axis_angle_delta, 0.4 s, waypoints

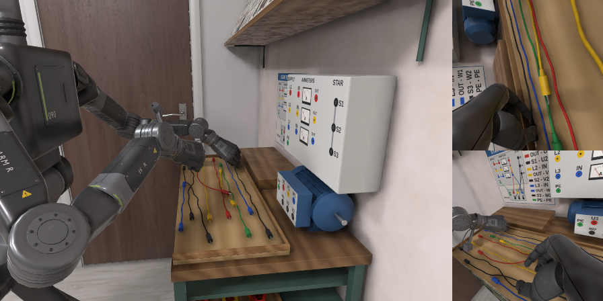R 383 58 153, -19 72 -67, 97 25 0, 14, tips 15 27 125, 15 67 125, 6 44 74, -10 40 66, -21 39 60. L 572 370 27, 48 48 -73, -58 80 14, 5, tips 15 -33 124, 16 -61 125, 7 -44 75, -10 -40 66, -21 -39 60. Base. Camera 415 -754 418, 11 96 -28, 99 -11 -1

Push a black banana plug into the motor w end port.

right position: 0.0 0.1 0.0; gripper: 1.4; thumb: 0.0 0.0 0.0; index: 0.0 0.0 0.0; middle: 0.0 0.0 0.0; ring: 0.0 0.0 0.0; little: 0.1 0.0 -0.1
left position: -0.9 0.5 -0.1; rotation: -0.32 0.82 0.48 0.3; gripper: 1.2; thumb: 0.0 0.5 0.0; index: 0.0 -0.6 -0.1; middle: 0.0 0.0 0.0; ring: 0.0 0.0 0.0; little: 0.0 0.0 0.0
base: 0.0 0.0 0.0
